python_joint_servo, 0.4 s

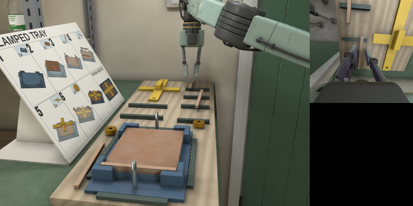R joints 28 109 91 67 73 103 12, 512 -525 81, 3 10 -99, 95 -30 0, 22. Torso joints 585. Base. Camera 839 457 326, -18 -93 -33, -98 20 -2
arm.servo_j([0.496, 1.907, 1.583, 1.161, 1.278, 1.799, 0.206])
arm.gripper.move(0.022)
torso.move(0.585)
base.move(0.000, 0.000, 0.000)

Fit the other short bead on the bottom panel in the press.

arm.servo_j([0.615, 1.889, 1.604, 1.038, 1.309, 1.802, 0.311])
